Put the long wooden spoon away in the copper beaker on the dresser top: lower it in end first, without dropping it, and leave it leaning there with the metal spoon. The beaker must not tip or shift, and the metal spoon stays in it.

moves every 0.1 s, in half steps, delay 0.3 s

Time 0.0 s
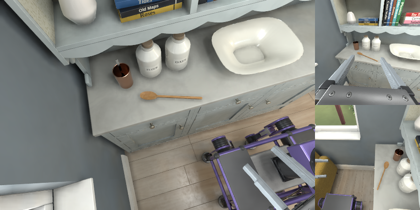C567 R555608261452530582587511547080e669566195

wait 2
R499500502499502502500
R496498507497502505500
R492496509495504508500e488492504
R490494512492506512500e482488505
R485492516490508515500e478486505
R482490520490510520500e472486506
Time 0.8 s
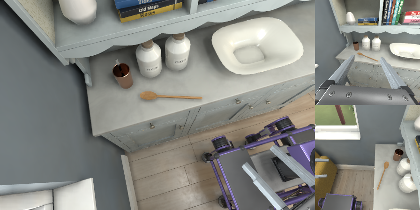C567 R554607262452530583588515545080e668565195

R480490523487512523500e471484507
R479488529485514526500e466482509
R475486534483514530500e463480512
R473484537483516534500e460480514
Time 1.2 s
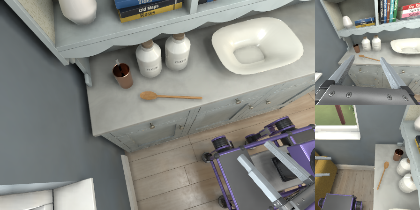C567 R550605267454530584588531537080e662562196

R473482545481518536500e457478518
R472480551479520539500e455476521
R474476555480520542500e455474528
R478468548488520530500e463466542
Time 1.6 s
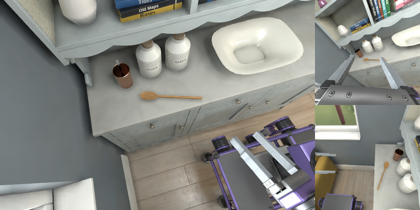C567 R545602275457530585580556520080e653557200

R473460530493510514500e468456563
R455454514496498507500e476450577
R451456509490496508500e478454581
R476496522460510524500
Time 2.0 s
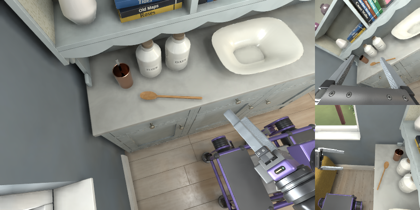C567 R539595285461531587568573504080e645550209

R505546529425528542500
R515572524407542551500e503472576
R510576511402550551500e499478571
R501570498402554548500
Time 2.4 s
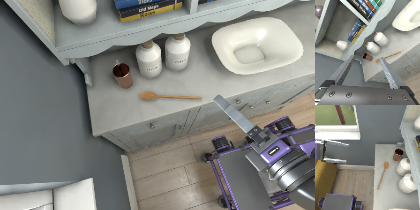C567 R534595289461549578552582475080e643541227

R490562493401558545500
R480554490403564542500
R473544490405568536500
R468536494407572532500
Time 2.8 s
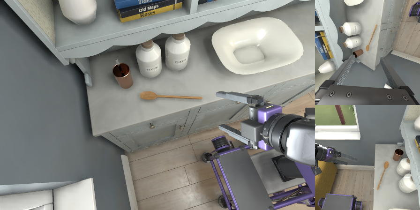C567 R534610290461581544501548413080e642536243

R463530502410574527500
R458526509412574521500
R455524521414576518500e469508573
R456526531419576514500e467510562
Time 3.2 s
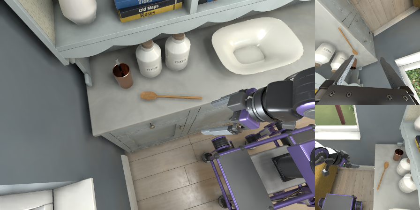C567 R528618289452588507448478418080e638535260

R456528538424576510500e464514558
R461532556426576507500e466516556
R466536559430574505500e464518551
R470540564437572502500e467520547
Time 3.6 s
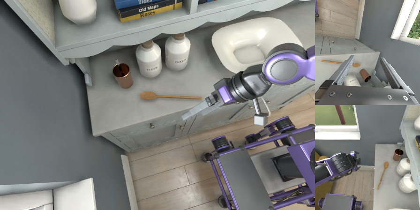C567 R518624296440579486423438485080e631538275

R477544568442568501500e466522545
R484548568445564500500e466522537
R488550566451562499500e466522533
R493552565456558498500e469522530
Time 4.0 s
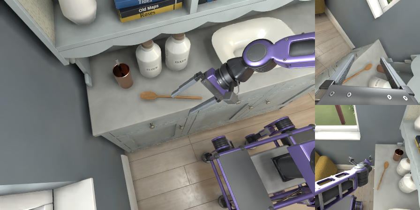C567 R512633310430569485435447555080e623542286

R500552562462552496500e471522526
R503550557466548497500e473520523
R505546551471542497500e475518520
R506542545476538496500e480516516
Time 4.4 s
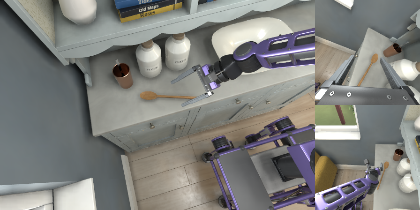C567 R510644324426566493467473591080e616547293

R509536537479532496500e482514512
R509528530482526498500e486510510
R506522523488520500500e488508507
R505516515494514498500
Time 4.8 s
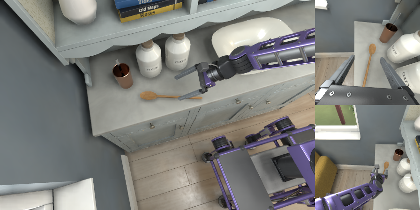C567 R512653334426568501495493600080e611550297

R503510509497508498500
hold
hold
hold
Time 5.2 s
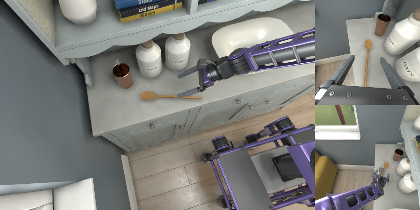C567 R513657338427568505506500600080e610552298

R497518501500500500460
R494538501499500497500
R492560502499500494500
R492572502500500493500
R494580501500500493500
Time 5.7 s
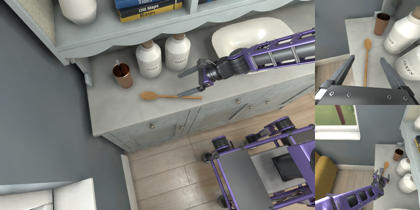C567 R513660338427569505506500600071e608554300

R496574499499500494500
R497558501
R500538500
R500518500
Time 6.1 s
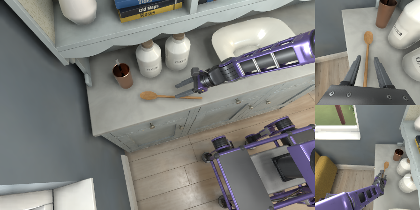C567 R511673338431572504506500600040e602560304

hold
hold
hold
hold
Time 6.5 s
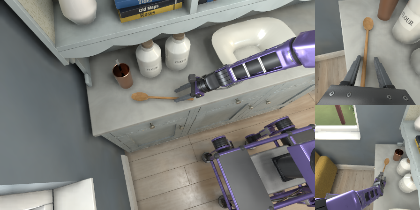C567 R511682338432573504506500600040e598565307

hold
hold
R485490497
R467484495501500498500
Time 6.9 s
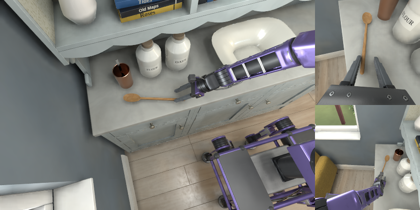C567 R511682338431573504506500600040e598565307

R445488493
R432498491
R443510492
R466514494
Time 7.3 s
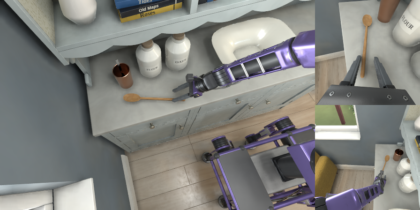C567 R506680338432573504506500600040e596566306

R485510497
hold
R500500500
hold
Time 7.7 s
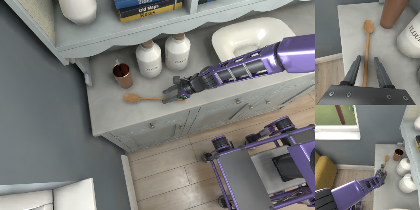C567 R496682336432573504506500600040e592570306

R497500501
R481498500500498500500
R468498498
R475498498
hold
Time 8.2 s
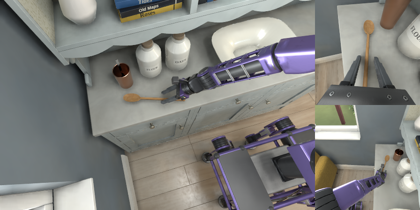C567 R495682336432573504506500600040e590571306

hold
hold
R498500499
R498504499
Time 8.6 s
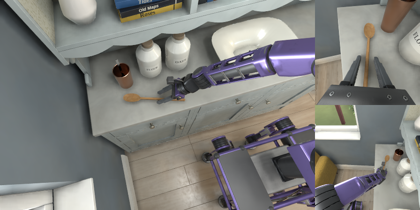C567 R491682336432573504505500600040e589572305

R498508499
R500510500
R500512500
R500512500
R500510500
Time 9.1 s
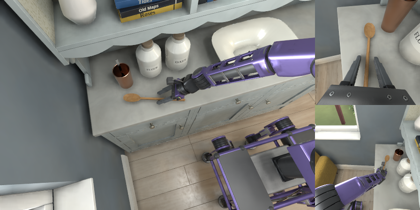C567 R490682336432573504505500600040e588573306

R500500500
hold
hold
hold
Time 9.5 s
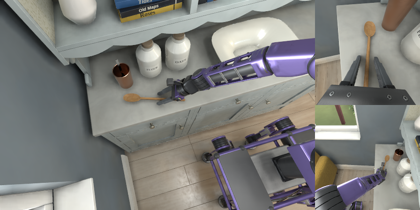C567 R491684336432573504505500600040e588574307

hold
hold
R500500500500500500460
hold
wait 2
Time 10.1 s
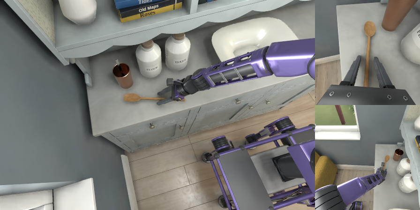C567 R491684336432573504505500600035e588574306

hold
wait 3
R498474499500498500500
R498444496504496501500
R496416495519488500500
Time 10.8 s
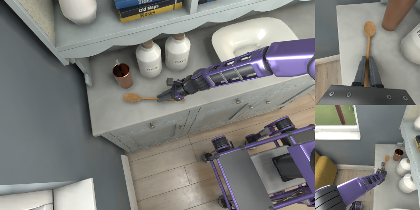C567 R491684336432573504505500600011e588574306

R493402496532480502500
R489400498542474501500
R486408500550470500500
R482420502554468497500
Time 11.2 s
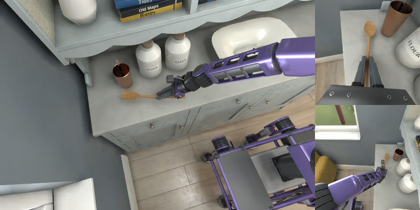C567 R490674335432573505501494600011e590568301

R482426505553470496500
R482432512552472493500
R482438517553472492500
R481444521553472489500
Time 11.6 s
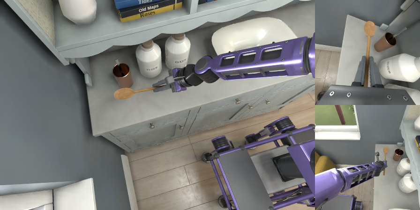C567 R487652335430569517477455586011e595557289

R482446524554474487500
R482450524553476485500
R484452528553476482500
R485454526554476480500
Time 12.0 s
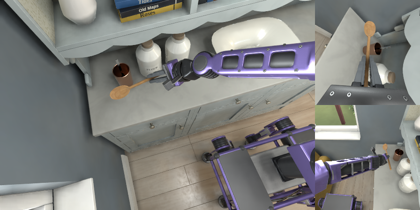C567 R483638339430565529457429556011e593555280

R485456523552478479500
R481456518551478476500
R478458515551478473500
R475460505549480472500
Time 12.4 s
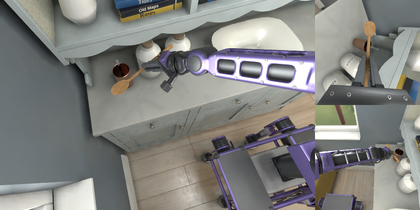C567 R480629344432562540441422521011e590556273

R472462499547480471500
R466466490547482469500
R462472485546482466500
R453478474547482464500
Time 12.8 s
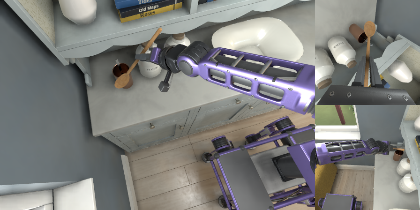C567 R475619346437557553425438478011e582562260

R451484473545484465500
R452492471538486467500
R456498476531490470500
R468500484521494478500
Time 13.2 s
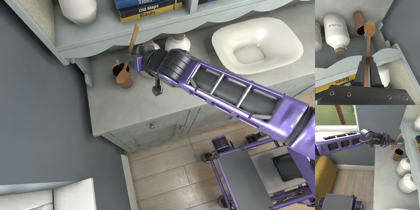C567 R466613342444552564418472451011e573573252

R478502490514494485500
R491500496
R497500498
R500500500500500500500
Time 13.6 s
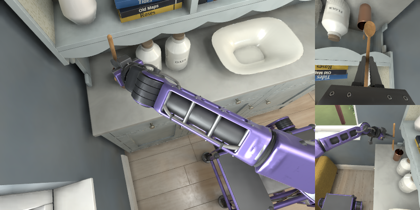C567 R458612338449549571418498443011e567581251

hold
R501500503
R498498518
R498498537
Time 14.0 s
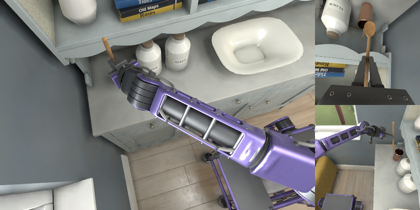C567 R456612337449549571419502441011e567582252

R497510553502500501500
R494524556
R495548540501500503500
R500568519
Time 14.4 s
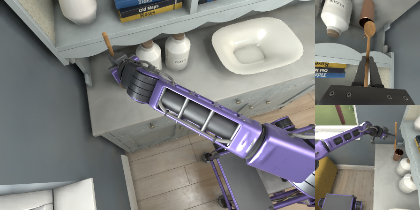C567 R456612343449549571419502441011e566583255

R498578506500500500500
R498578506497500498500
R498570506
R499558504496500499500
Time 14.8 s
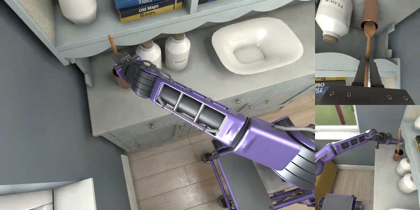C567 R455626350449548572419501441011e563590259

R499544502
R501526503
R500512500
hold
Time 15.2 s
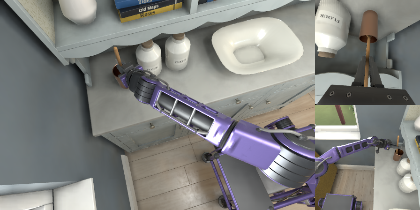C567 R455638351449550570419500441011e561594260

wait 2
R500500500
R500504500
R499508502
R499508502
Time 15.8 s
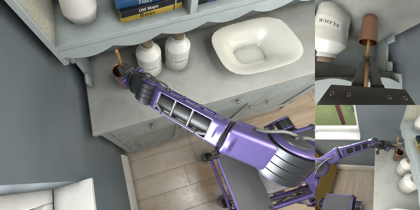C567 R455641351449550570419500441011e560596260

R499508502
R500508500
R500500500
hold
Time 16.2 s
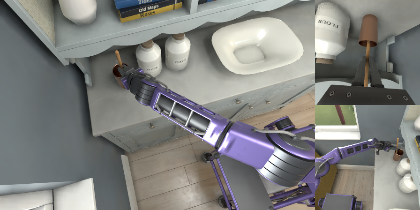C567 R455642351449550570419500441011e560597260

hold
hold
hold
hold
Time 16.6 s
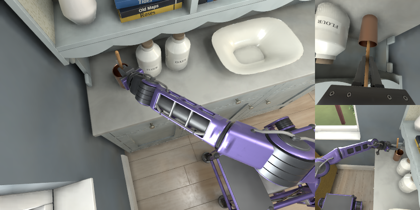C567 R455642351449550570419500441011e560597260

R500500500500500500530
hold
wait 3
R508492488
R520480473
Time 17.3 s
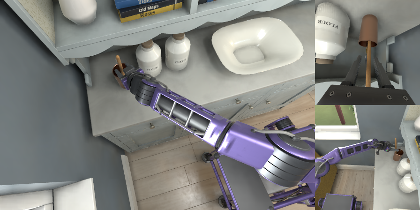C567 R455642351449550570419500441041e560597260

R535466451
R547456435
R554448425
R555448424
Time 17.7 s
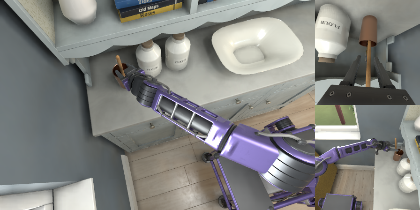C567 R457640349449550570419500441041e561594256

R546458437
R534470455
R519484479
R507494490
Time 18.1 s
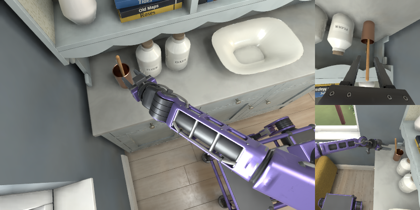C567 R469629331449550570419500441041e572578236

hold
hold
hold
hold
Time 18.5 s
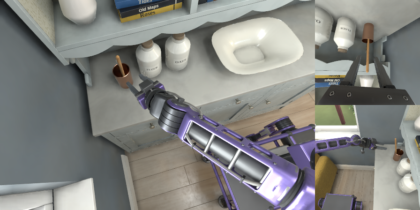C567 R472626327449550570419500441041e575575233

hold
hold
hold
hold
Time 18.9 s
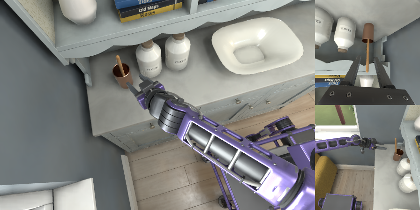C567 R472626327449550570419500441041e575576233

hold
hold
hold
hold
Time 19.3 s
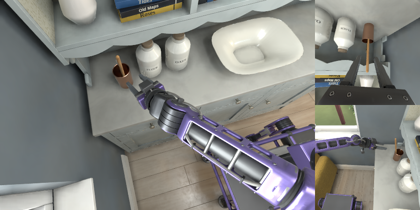C567 R472626327449550570419500441041e575576233

done
